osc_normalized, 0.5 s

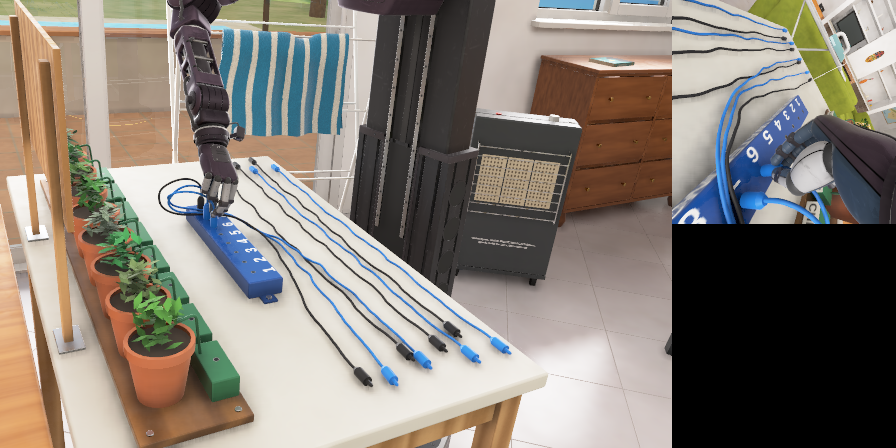R 387 -59 62, 24 -3 -97, 14 99 0, 2, tips 11 33 103, 19 45 105, 5 50 106, -9 36 48, -18 35 43. Base. Camera 1025 857 536, -66 -63 -40, -72 69 9

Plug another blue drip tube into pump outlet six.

[-0.140, 0.012, 0.129, -0.016, 0.002, 0.028, 0.51, -0.007, -0.094, 0.019, 0.002, 0.068, 0.010, -0.001, 0.068, 0.015, 0.000, -0.012, 0.038, 0.001, -0.002, 0.026, 0.000, 0.000, 0.000]
